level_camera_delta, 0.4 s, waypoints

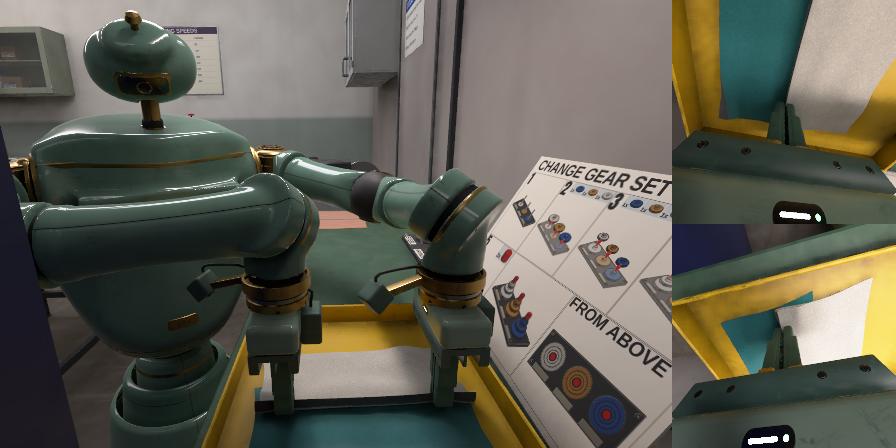R -62 296 345, 0 100 0, -3 0 100, 2. L 117 295 353, 0 100 1, -4 -1 100, 2. Base. Camera 322, 0 26 97, 100 1 0

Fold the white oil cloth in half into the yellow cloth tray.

R499500497500500501512 L500500497500500500512 B500500500
